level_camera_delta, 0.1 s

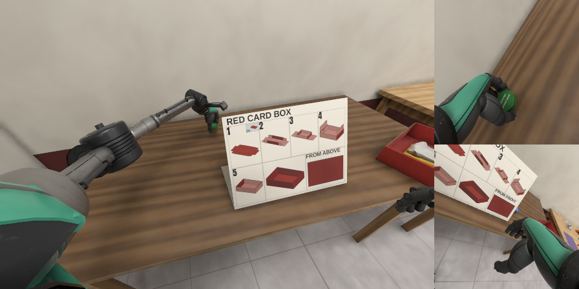R 374 341 128, 1 100 0, 8 0 100, 72, tips 15 3 124, 21 90 125, 4 91 125, -12 91 121, -28 92 108. L -41 456 658, 0 100 0, -34 0 -94, 43, tips 15 -17 124, 21 -75 125, 4 -75 125, -12 -68 122, -28 -70 109. Base. Head 25 35. Camera 1316, -3 65 76, 100 5 0

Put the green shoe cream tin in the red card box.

R500500500500500500499t500500500i500500500m500500500r500500500l500501500 L485477484500500500485t501481496i499513498m500508498r500500500l500500500 E499500
